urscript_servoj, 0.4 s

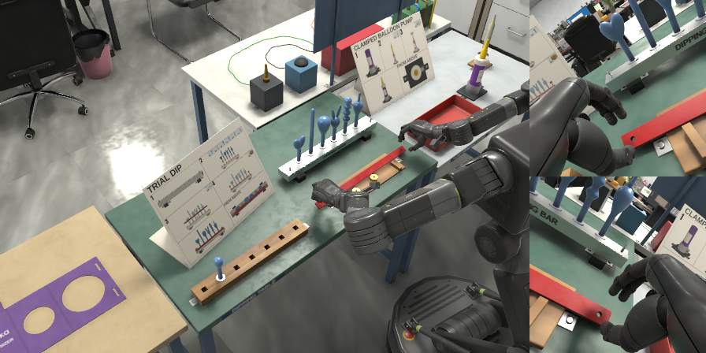R joints 67 29 -99 112 1 -67 97, 478 -4 58, 34 19 -92, 92 17 37, 34, tips 15 23 124, 23 71 126, 6 72 125, -10 40 66, -21 39 60. L joints 29 91 -69 122 -18 -36 116, 402 407 59, 38 -6 -92, -92 -17 -36, 34, tips 15 -22 124, 24 -71 125, 6 -71 125, -10 -40 66, -22 -39 59. Torso joints 309. Base. Camera -556 1127 1376, 62 -32 -71, -48 -87 -3
servoj([1.1720, 0.5132, -1.7293, 1.9472, 0.0223, -1.1716, 1.6887]) # right
rq_move(165) # right
set_thumb([0.015, 0.023, 0.124]) # right
set_index([0.023, 0.071, 0.126]) # right
set_middle([0.006, 0.072, 0.125]) # right
set_ring([-0.010, 0.040, 0.066]) # right
set_little([-0.021, 0.039, 0.060]) # right
servoj([0.4994, 1.5878, -1.2017, 2.1225, -0.3210, -0.6200, 2.0236]) # left
rq_move(165) # left
set_thumb([0.015, -0.022, 0.124]) # left
set_index([0.024, -0.071, 0.125]) # left
set_middle([0.006, -0.071, 0.125]) # left
set_ring([-0.010, -0.040, 0.066]) # left
set_little([-0.022, -0.039, 0.059]) # left
set_torso([0.309])
set_base([0.000, 0.000, 0.0000])

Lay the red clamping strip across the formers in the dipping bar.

servoj([1.1268, 0.4811, -1.7365, 1.8420, -0.0147, -1.1036, 1.7027]) # right
rq_move(166) # right
set_thumb([0.015, 0.023, 0.125]) # right
set_little([-0.021, 0.039, 0.059]) # right
servoj([0.4852, 1.5061, -1.2078, 2.0225, -0.3474, -0.5925, 2.0185]) # left
rq_move(164) # left
set_index([0.024, -0.072, 0.125]) # left
set_little([-0.021, -0.039, 0.060]) # left
set_base([0.000, 0.000, 0.0003])
